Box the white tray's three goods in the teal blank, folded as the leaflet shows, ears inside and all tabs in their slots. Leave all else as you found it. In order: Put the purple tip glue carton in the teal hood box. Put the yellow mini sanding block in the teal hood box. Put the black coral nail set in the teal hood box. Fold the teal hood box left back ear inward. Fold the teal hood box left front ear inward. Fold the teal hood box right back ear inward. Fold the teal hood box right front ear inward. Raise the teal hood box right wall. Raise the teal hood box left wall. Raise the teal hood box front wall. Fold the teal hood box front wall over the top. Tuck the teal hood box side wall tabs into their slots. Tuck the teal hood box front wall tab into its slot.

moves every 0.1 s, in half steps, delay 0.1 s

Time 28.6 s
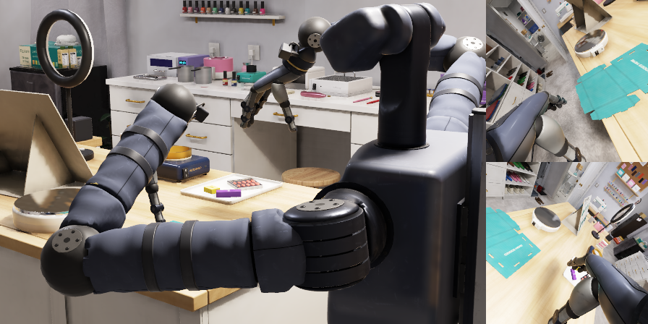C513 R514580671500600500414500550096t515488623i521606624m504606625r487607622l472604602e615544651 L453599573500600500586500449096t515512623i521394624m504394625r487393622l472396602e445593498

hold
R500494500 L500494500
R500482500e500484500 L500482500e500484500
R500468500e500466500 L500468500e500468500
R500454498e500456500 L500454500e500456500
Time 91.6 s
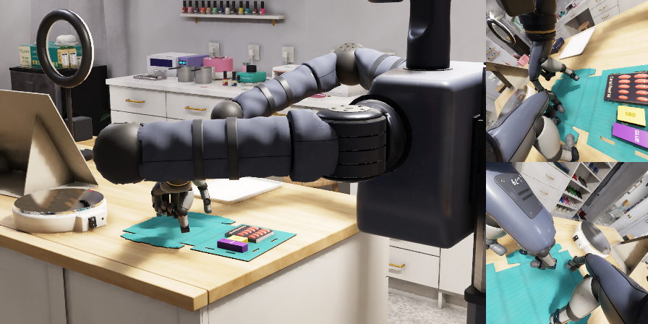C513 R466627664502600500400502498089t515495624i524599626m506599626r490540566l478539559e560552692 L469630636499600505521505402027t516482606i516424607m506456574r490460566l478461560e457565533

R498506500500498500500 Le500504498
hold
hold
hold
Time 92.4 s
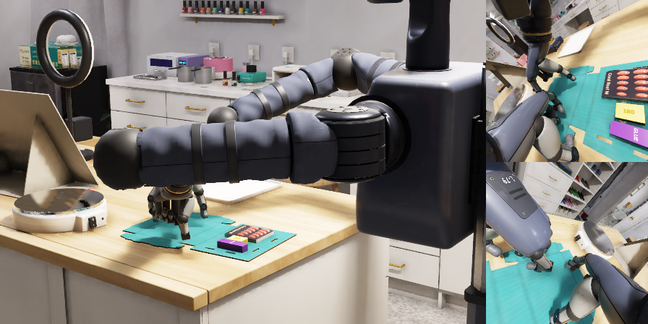C513 R465627664502600500400502497089t515494624i524599625m506598625r490540566l478539559e560553692 L469630636499600505521505402027t516482606i516424607m506456574r490460566l478461560e457566533

Rt500495499i493505499m499451472
Rt500495499i493504499m500457458
Rm502477461
Rm501493482
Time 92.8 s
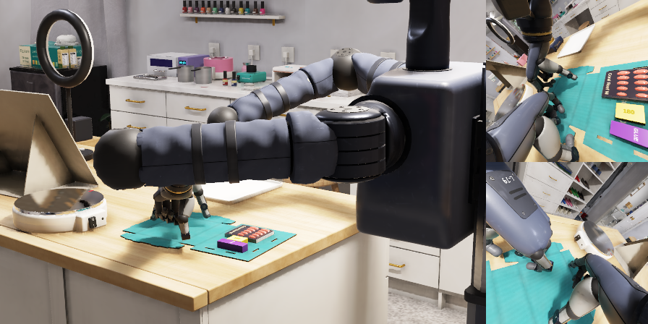C513 R465627664502600500400502497071t515488623i516604624m506544580r490540566l478539559e560553692 L469630636499600505521505402027t516482606i516424607m506456574r490460566l478461560e457566533

Rm500498493
Rm500500496
Rt500503501i499496501
Rt500511501i499490501
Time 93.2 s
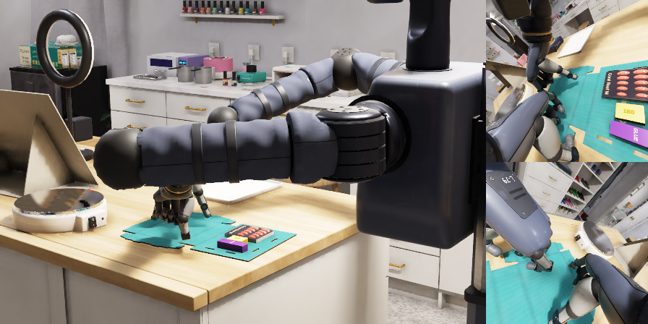C513 R465627664502600500400502497067t515490624i515600626m506544575r490540566l478539559e560553692 L469630636499600505521505402027t516482606i516424607m506456574r490460566l478461560e457566533

Rt500511501i500495500
Rt500505500i500498499
Ri500501500
Rt500505501i500494501m500500499
Rt500502500i500497500m500500499
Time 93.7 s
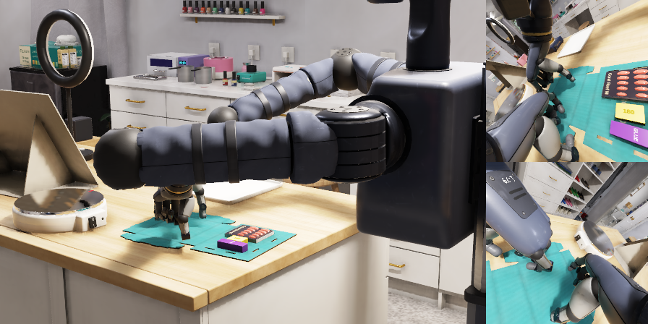C513 R465627664502600500400502497055t515499625i515594626m506544574r490540566l478539559e560553692 L469630636499600505521505402027t516482606i516424607m506456574r490460566l478461560e457566533

Rt500505500i500496500
Rt500509500i500492500m500500497r500500497l501501498
Rt500499500i500502500m500500501r500500501l501500501
Rr500500501
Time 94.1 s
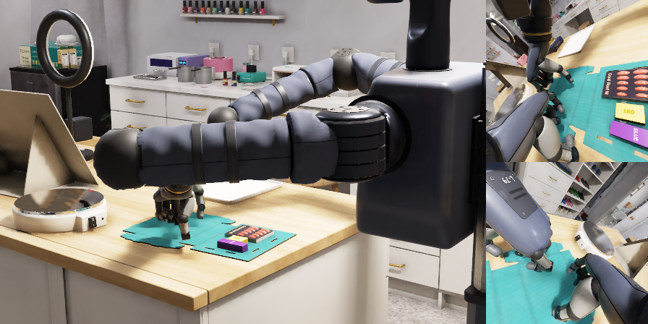C513 R465627664502600500400502497048t515504625i515590626m506544573r490540565l479539559e560553692 L469630636499600505521505402027t516482606i516424607m506456574r490460566l478461560e457566533

Rm500500502
hold
R500502500 L500502500
R500510500 L500514500
R500518500 L498524498
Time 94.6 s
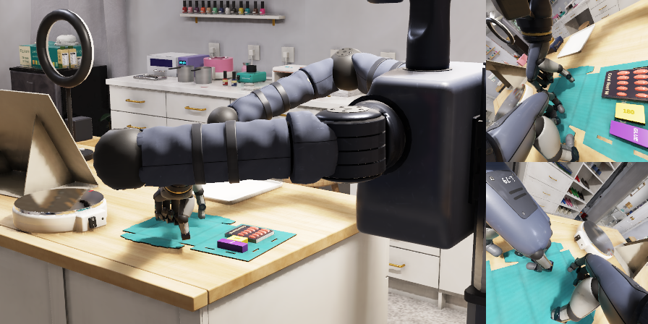C513 R465628664502600500400502497053t515501625i515593626m506544574r490540566l479539560e560553692 L469631636499600505521505402027t516482606i516424607m506456574r490460566l478461560e457567533

R500524500 L498518498
R500528500
R502530500
R504540500
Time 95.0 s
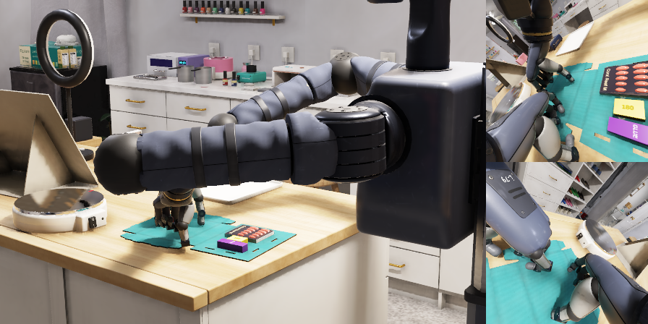C513 R465631664500600500400500497052t515501625i514592626m506544574r490540566l479539560e559556692 L469633636499600505521505402027t516482606i516424607m506456574r490460566l478461560e458568533

R502542500
hold
Rt501500500i502502500
hold
Rt501501500i502503499
